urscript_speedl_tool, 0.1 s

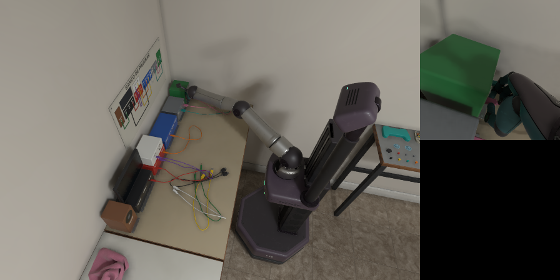R -153 1187 1325, -35 93 13, 30 -2 95, 0, tips 15 37 105, 18 60 109, 7 45 63, -10 43 56, -22 42 51. Base. Camera 1220, 0 78 63, 100 0 0

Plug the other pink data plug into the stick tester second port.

speedl(in_tool([0.009, -0.003, 0.010, 0.00, 0.00, 0.00]), a=5)
rq_move(255)
set_thumb([0.000, 0.000, 0.000])
set_index([0.000, 0.000, 0.000])
set_middle([0.000, 0.000, 0.000])
set_ring([0.000, 0.000, 0.000])
set_little([0.000, 0.000, 0.000])
set_base([0.000, 0.000, 0.00])
